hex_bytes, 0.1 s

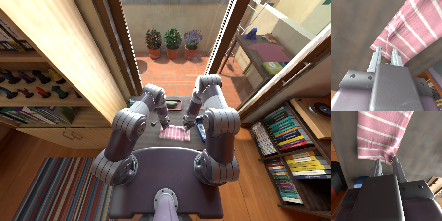R 171 824 369, 0 100 0, -35 0 94, 30. L -17 861 387, 1 100 -3, 37 -3 -93, 27. Base. Head 0 57. Camera 895, 0 84 54, 100 0 0

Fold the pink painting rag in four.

800800800800800800AE080280582C800800800B62800800800800800
